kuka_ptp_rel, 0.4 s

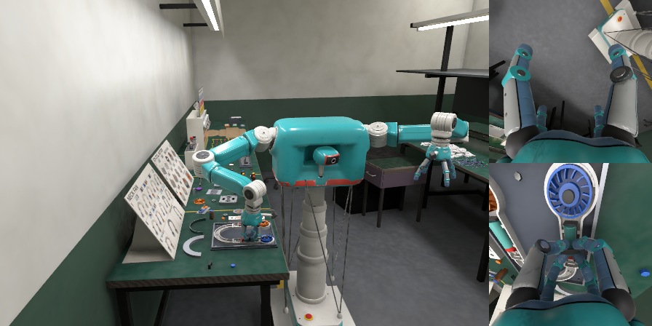R joints 49 69 -58 110 -100 92 -85, 377 -357 841, -18 -9 -98, 70 -71 -6, 12, tips 0 -12 123, 13 0 122, 0 14 122, -14 0 122. L joints 65 81 -39 114 -78 107 -40, 394 360 1071, 0 0 -100, 0 -100 0, 126, tips 0 73 123, 73 0 123, 0 -73 123, -73 0 123. Torso joints 436. Base. Camera 1563 -413 1516, -95 3 -30, 4 100 -2

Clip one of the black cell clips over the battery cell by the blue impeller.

R: PTP_REL {A1 0.02, A2 -0.08, A3 0.02, A4 -0.23, A5 -0.28, A6 -0.26, A7 -0.15}
R: GRIP(0.4)
